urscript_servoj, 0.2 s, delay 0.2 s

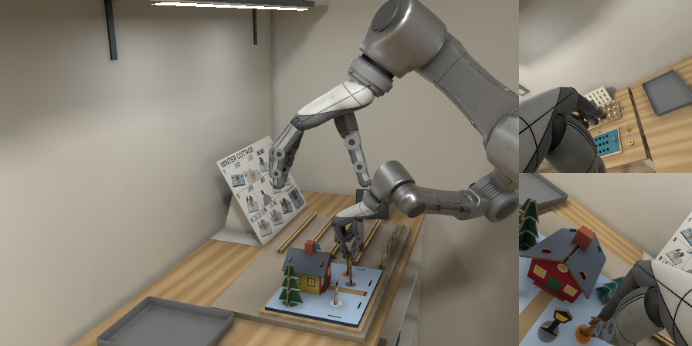R joints 6 29 -30 118 -2 -86 57, 535 -269 891, 0 1 -100, 95 -32 0, 0, tips 17 41 135, 18 55 135, 7 48 71, -10 45 64. L joints 56 66 -35 133 61 -96 68, 589 252 1248, 0 0 -100, -100 0 0, 104, tips 9 10 133, 25 -112 135, 6 -113 135, -11 -113 131. Torso joints 850. Base. Camera 574 996 1465, 14 -95 -27, -99 -13 -3
servoj([0.1090, 0.4991, -0.5232, 2.0562, -0.0398, -1.4974, 0.9958]) # right
rq_move(255) # right
set_thumb([0.017, 0.041, 0.135]) # right
set_index([0.018, 0.055, 0.135]) # right
set_middle([0.007, 0.048, 0.071]) # right
set_ring([-0.010, 0.045, 0.064]) # right
servoj([0.9856, 1.1575, -0.6095, 2.3150, 1.0713, -1.6829, 1.1874]) # left
rq_move(0) # left
set_thumb([0.009, 0.010, 0.133]) # left
set_index([0.025, -0.112, 0.135]) # left
set_middle([0.006, -0.113, 0.135]) # left
set_ring([-0.011, -0.113, 0.131]) # left
set_torso([0.850])
set_base([0.000, 0.000, 0.0000])

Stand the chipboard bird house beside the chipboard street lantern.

servoj([0.1053, 0.4976, -0.5247, 2.0457, -0.0438, -1.4845, 0.9971]) # right
set_thumb([0.018, 0.048, 0.132]) # right
set_index([0.018, 0.054, 0.134]) # right
set_base([0.000, 0.000, 0.0002])
